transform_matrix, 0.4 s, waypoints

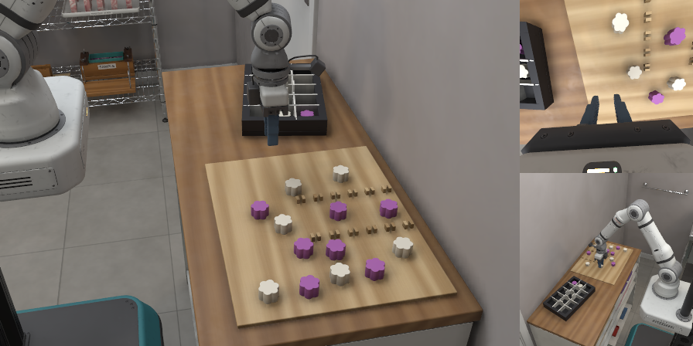R 539 -85 102, 0 1 -100, -6 -100 -1, 27. Base. Camera 325 -1080 723, 15 80 -57, 98 -19 -1
matrix: 0.998 -0.056 0.004 0.539 -0.056 -0.998 0.008 -0.085 0.003 -0.008 -1.000 0.102; gripper: 0.027
base: 0.000 0.000 0.000

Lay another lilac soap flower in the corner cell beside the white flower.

matrix: 0.902 -0.432 -0.002 0.490 -0.432 -0.902 -0.003 -0.214 -0.001 0.003 -1.000 0.079
